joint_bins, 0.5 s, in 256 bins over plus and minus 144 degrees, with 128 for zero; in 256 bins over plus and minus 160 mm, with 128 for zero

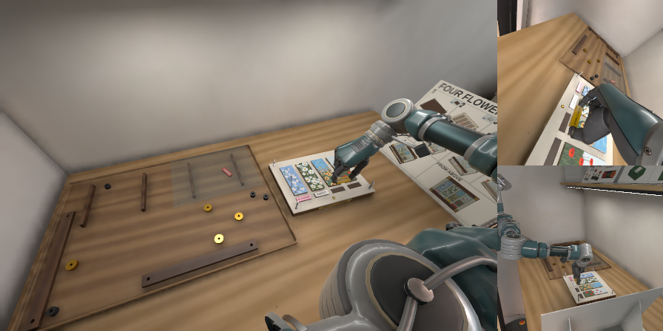R joints 85 114 -97 90 130 -82 -98, 246 -533 86, 0 1 -100, 39 92 1, 28, tips 15 17 124, 15 75 125, 6 45 63, -10 43 56, -22 42 51. Torso joints 637. Base. Head -38 46. Camera 113 -56 560, 55 -42 -72, -61 -79 0

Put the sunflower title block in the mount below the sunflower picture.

128 127 123 126 129 132 124 34 128 128 128 128 128 128 128 128 128 128 128 128 128 128 128 128 128 128 128 128 128
